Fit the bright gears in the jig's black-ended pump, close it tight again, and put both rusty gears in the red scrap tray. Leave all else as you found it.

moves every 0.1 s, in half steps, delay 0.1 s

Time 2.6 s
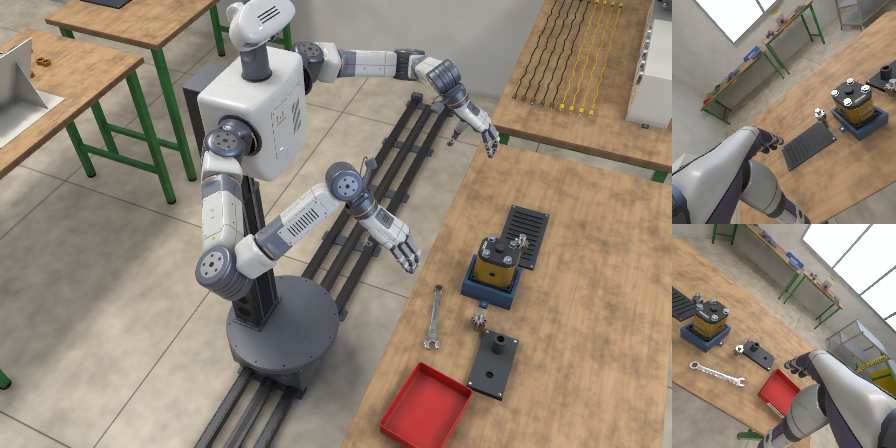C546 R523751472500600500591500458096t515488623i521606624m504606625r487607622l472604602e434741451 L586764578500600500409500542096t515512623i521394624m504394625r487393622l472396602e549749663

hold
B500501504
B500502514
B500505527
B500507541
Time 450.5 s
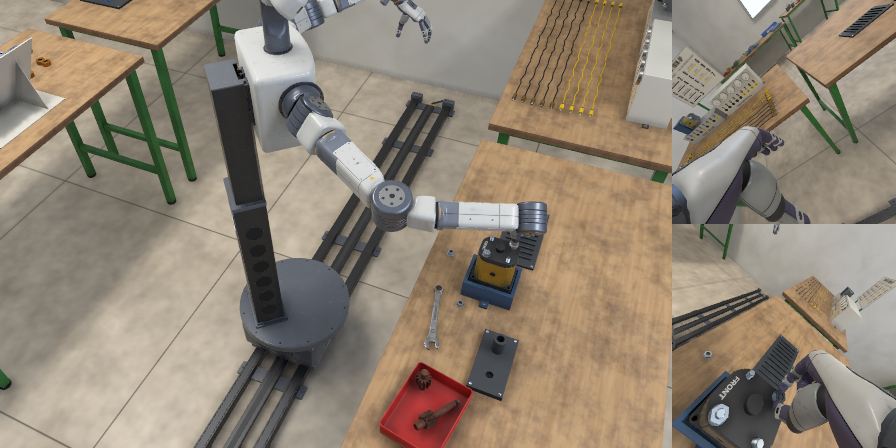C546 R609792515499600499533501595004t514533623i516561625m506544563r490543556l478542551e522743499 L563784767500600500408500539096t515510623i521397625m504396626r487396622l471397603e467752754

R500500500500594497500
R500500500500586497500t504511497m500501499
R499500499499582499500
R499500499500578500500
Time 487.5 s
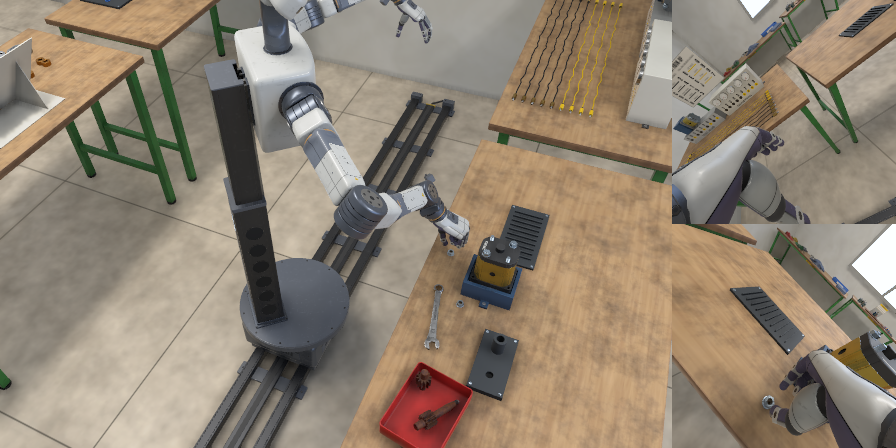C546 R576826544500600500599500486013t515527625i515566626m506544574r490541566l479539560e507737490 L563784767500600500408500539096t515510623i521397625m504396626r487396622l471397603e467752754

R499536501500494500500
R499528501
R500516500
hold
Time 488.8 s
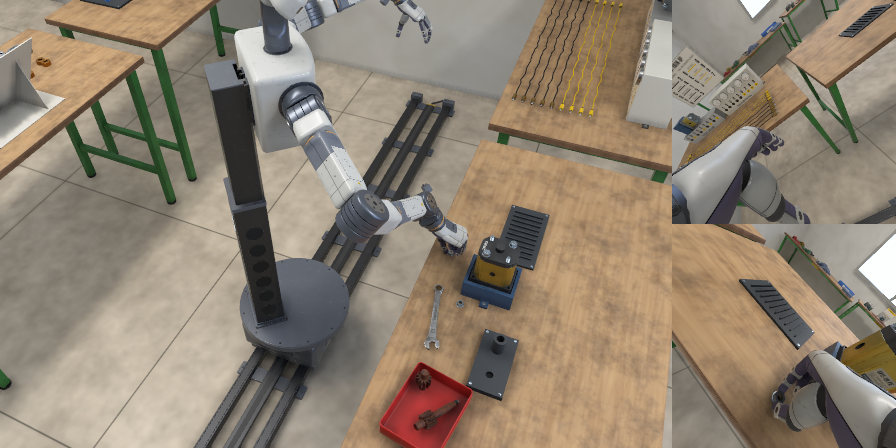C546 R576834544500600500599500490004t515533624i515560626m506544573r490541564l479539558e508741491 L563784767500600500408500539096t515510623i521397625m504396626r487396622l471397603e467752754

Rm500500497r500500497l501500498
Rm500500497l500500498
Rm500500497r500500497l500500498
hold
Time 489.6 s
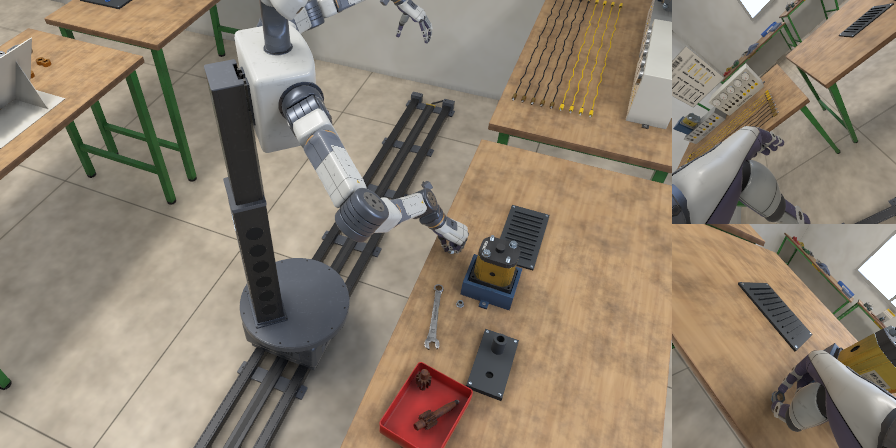C546 R576830544500600500599500490004t515533624i516560625m506544565r490541558l479540553e507739490 L563784767500600500408500539096t515510623i521397625m504396626r487396622l471397603e467752754

R500394500500486500500m500501498r500501499l500501499
R500386500500484500500
R502386496500484500500
R506386489500482500500r499501499
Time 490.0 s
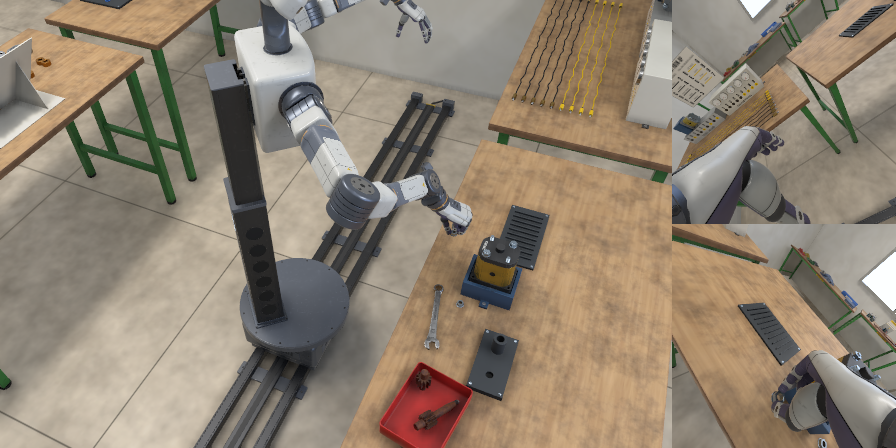C546 R576809544500600500600500498004t515533624i516560625m506545563r490542557l478541551e502726488 L563784767500600500408500539096t515510623i521397625m504396626r487396622l471397603e467752754

R518398472500482500500e455438495
R532412452501480501500
R545434431501480501500
R556458416500480500500
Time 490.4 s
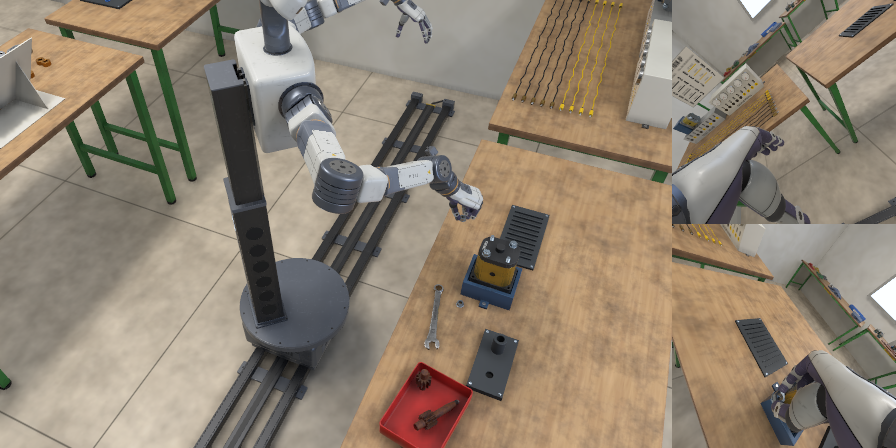C546 R580790537500600500599500511004t515533624i516560625m506545563r490543556l478542551e494713487 L563784767500600500408500539096t515510623i521397625m504396626r487396622l471397603e467752754

R562478408500482500500
R563488404500484500500
R562490405501484499500
R561490406500484500500
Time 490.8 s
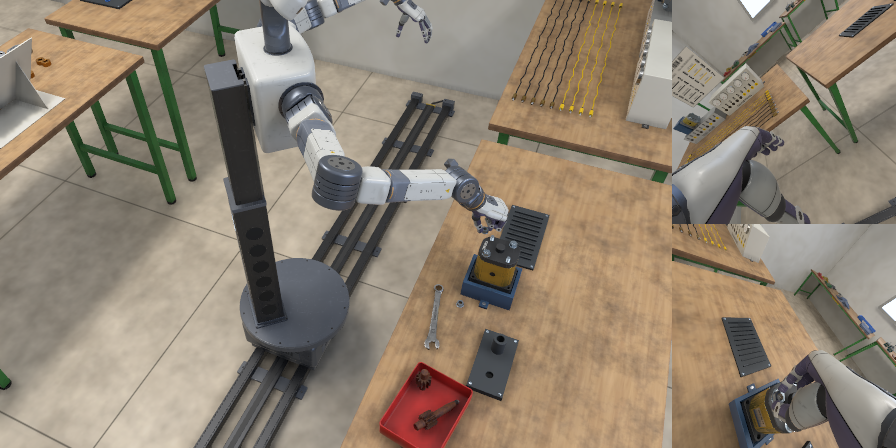C546 R592785519500600500597500523004t515533624i516560625m506545563r490543556l478542551e494711488 L563784767500600500408500539096t515510623i521397625m504396626r487396622l471397603e467752754

R551492420499486499500
R539494439499488499500
R526496460
R515498475500496500500
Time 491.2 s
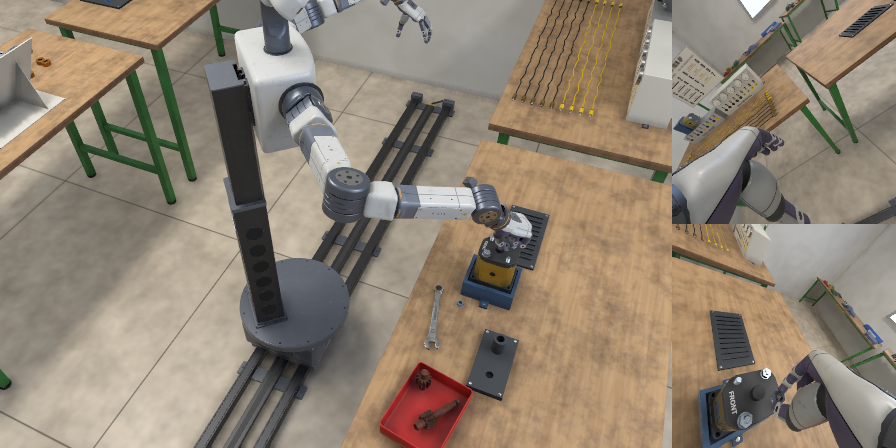C546 R601784504500600501595499532004t515533624i516560625m506545563r490543556l478542551e498720487 L563784767500600500408500539096t515510623i521397625m504396626r487396622l471397603e467752754

R508498488
hold
hold
hold
hold
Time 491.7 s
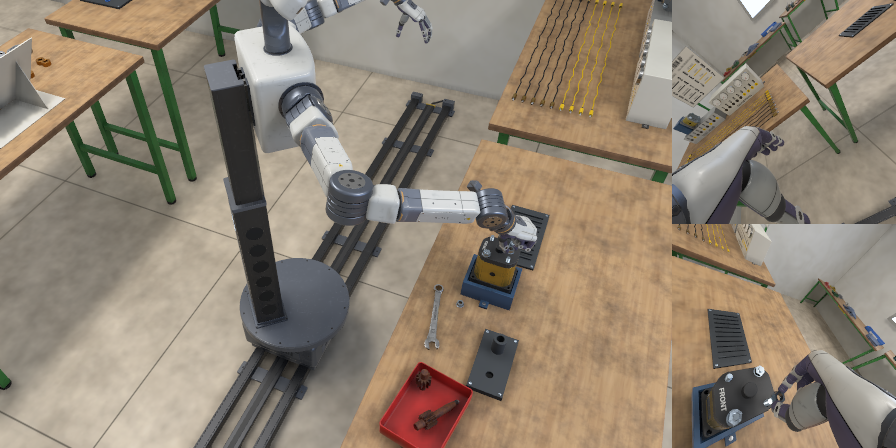C546 R603783502500600501595499533004t515533624i516560625m506545563r490543556l478542551e500722488 L563784767500600500408500539096t515510623i521397625m504396626r487396622l471397603e467752754

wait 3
R501512499499500501500
R501526499
R501532499
R501530499499498499500
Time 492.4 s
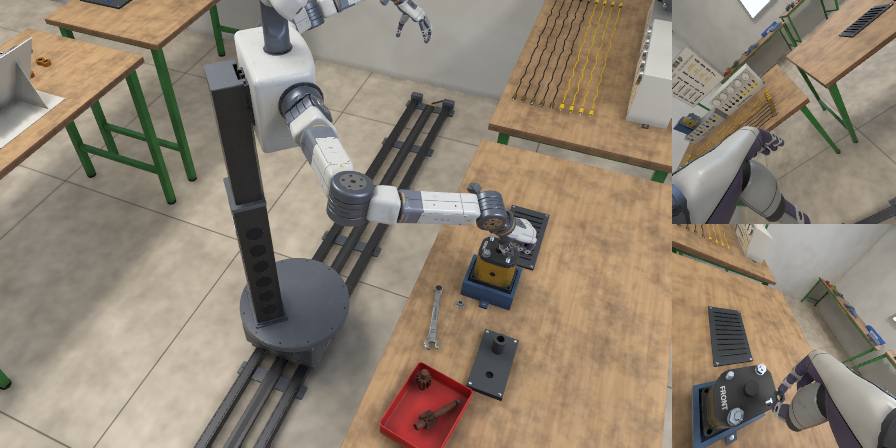C546 R603787502500600500595500533004t515533624i516560625m506545563r490543556l478542551e501723488 L563784767500600500408500539096t515510623i521397625m504396626r487396622l471397603e467752754

R500524500
R499520501
R499512501
hold
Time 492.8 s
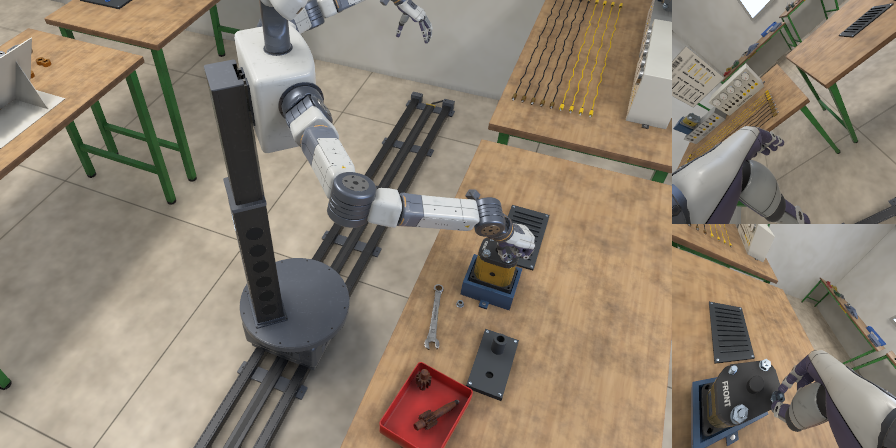C546 R603791502500600500594500533004t515533624i516560625m506545563r490543556l478542551e501724488 L563784767500600500408500539096t515510623i521397625m504396626r487396622l471397603e467752754

hold
hold
R500500500500504500500
R499500499500510500500
R499502499499532501500
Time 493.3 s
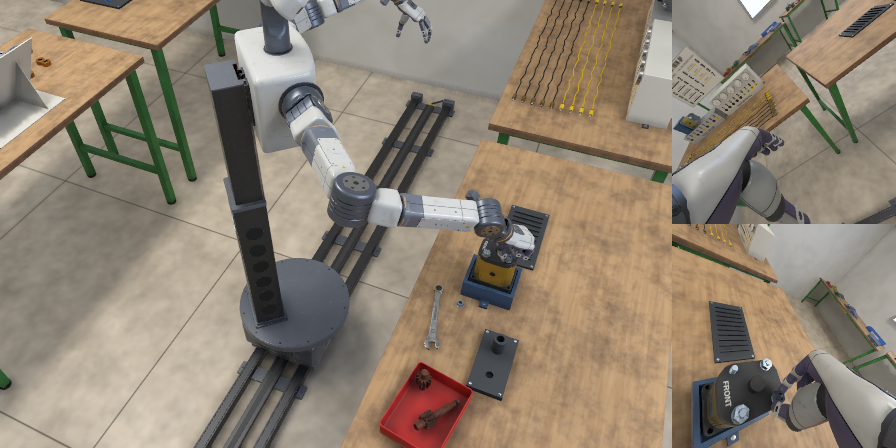C546 R603792502500600500595500533004t515534624i516560625m506545563r490543556l478542551e502724488 L563784767500600500408500539096t515510623i521397625m504396626r487396622l471397603e467752754

R499502499499554501500
R497502500500568500500
R497502500500570500500
R497502500500572500500
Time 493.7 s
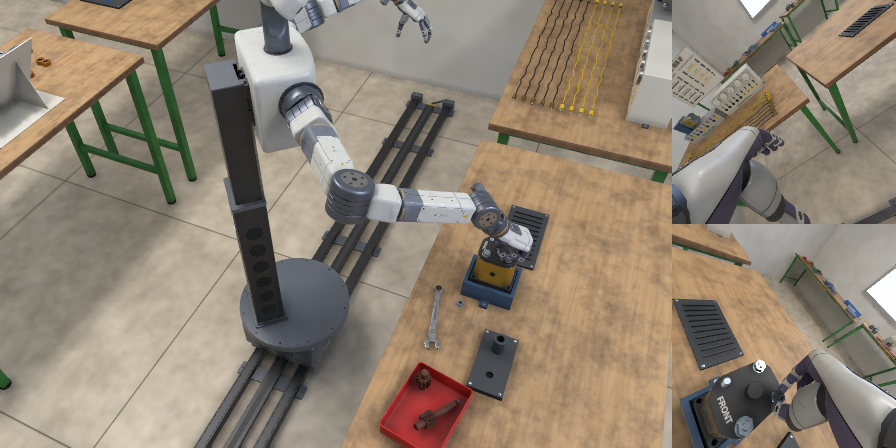C546 R603792502500600499600500502004t515534624i515561626m506545563r490543556l478542551e500721488 L563784767500600500408500539096t515510623i521397625m504396626r487396622l471397603e467752754

R499502499500586500500
R500502500500600500500
R500500500500610500500
R500502500500614500500e564596531
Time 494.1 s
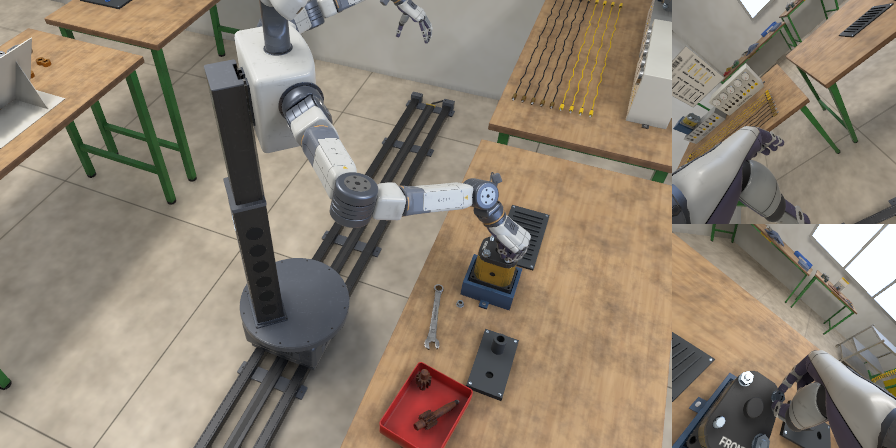C546 R603792502500600500586500449004t515534624i515561626m506545563r490543556l478542551e504727489 L563784767500600500408500539096t515510623i521397625m504396626r487396622l471397603e467752754

R499502499500614500500
R500500500499610501500
R499502501499598501500
R499502501500580503500
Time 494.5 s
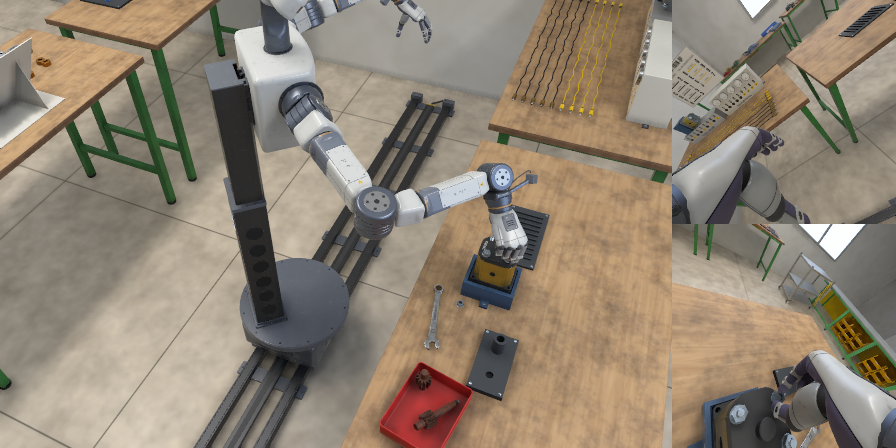C546 R603792502501600500526500404005t515533624i516559625m506545563r490543556l478542551e517745496 L563784767500600500408500539096t515510623i521397625m504396626r487396622l471397603e467752754

R499502501500568503500
R499502501500552503500t501509498i501492498e545500534
R499500501499522501500t500501500i500499500
R499500499500484500500t500498500i500501500
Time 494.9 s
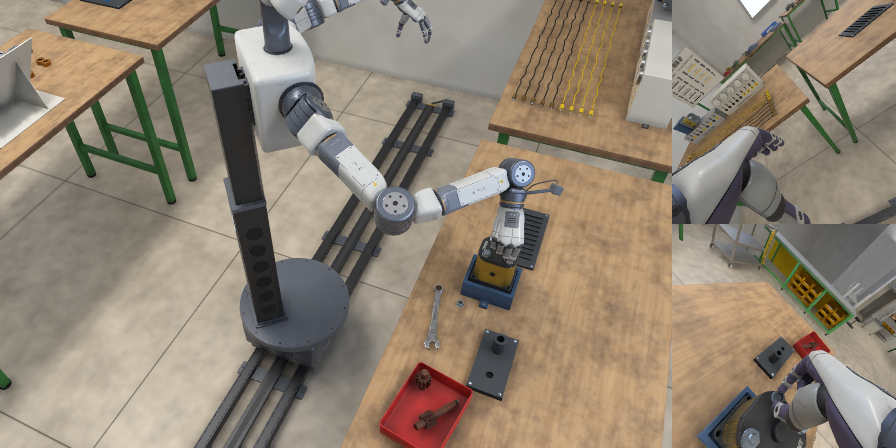C546 R603792502500600500478500402004t515533624i516560626m506545563r490543556l478542551e528751506 L563784767500600500408500539096t515510623i521397625m504396626r487396622l471397603e467752754

R499502499501444501500t500496500i500503500
R499500499501412501500t500496500i500504500
R499500499500388500500
R500498500500376500500m500498503r500499502l500499502
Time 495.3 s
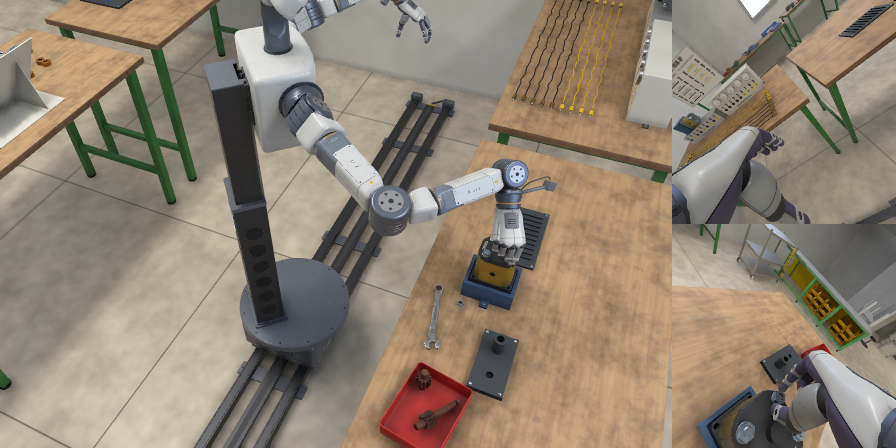C546 R603792502500600500508500400010t515529625i516563626m506545563r490543556l478542551e522746500 L563784767500600500408500539096t515510623i521397625m504396626r487396622l471397603e467752754

R499498501500372500500m500498504r500500503
R499498501503378500500i499501500m500500503r500499503l501497503
R500498503503390500500m500500506r501497504l501498503
R501498501501404499500r501497504l501498503
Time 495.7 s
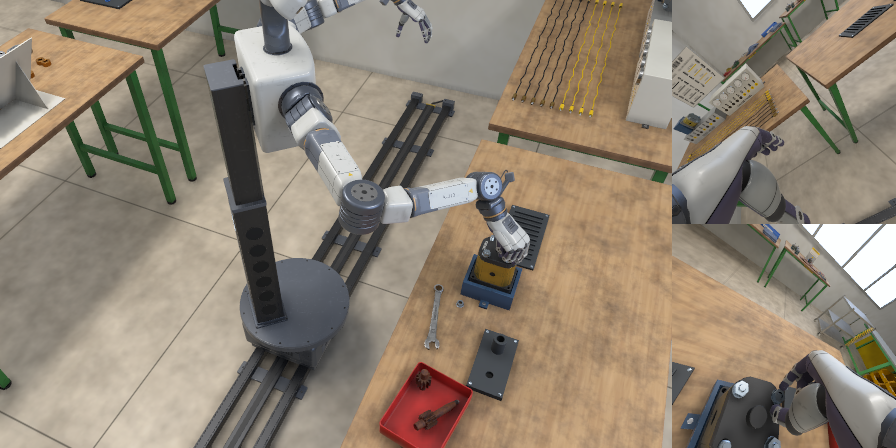C546 R602792502499600499580500439012t515528625i515566626m506544566r490542559l478540554e506730489 L563784767500600500408500539096t515510623i521397625m504396626r487396622l471397603e467752754

R501498499501412499500m500501504r500498503l500500502
R503498497501420499500m500500502r500500502l500500502
R503498497501426499500m500500502r500500502
R503498497501430499500m500500502l501500502
